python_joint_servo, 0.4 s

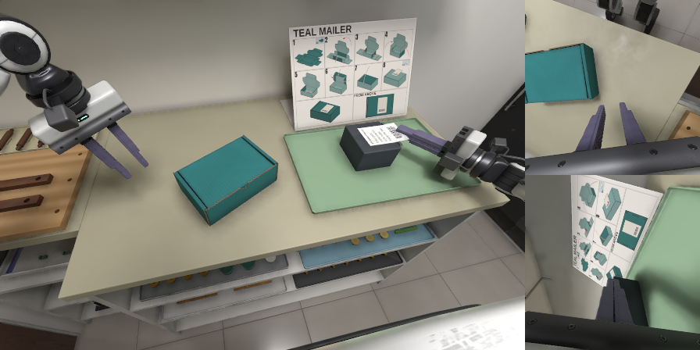R joints 11 63 -23 57 -6 52 -28, 569 -508 923, 87 48 -8, -4 -10 -99, 0. L joints 72 38 -59 90 78 -100 77, 529 187 977, 8 -15 -99, -50 85 -17, 30. Torso joints 381. Base. Head -12 50. Camera 145 -16 1345, 63 -13 -77, -21 -98 0
right.servo_j([0.185, 1.104, -0.395, 1.001, -0.098, 0.900, -0.496])
right.gripper.move(0.000)
left.servo_j([1.263, 0.656, -1.032, 1.573, 1.358, -1.746, 1.351])
left.gripper.move(0.030)
torso.move(0.381)
base.move(0.000, 0.000, 0.000)
head.move(-0.207, 0.873)

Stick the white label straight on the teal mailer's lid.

right.servo_j([0.168, 1.089, -0.265, 0.978, -0.248, 0.938, -0.390])
left.servo_j([1.263, 0.657, -1.032, 1.574, 1.358, -1.746, 1.351])
head.move(-0.205, 0.872)
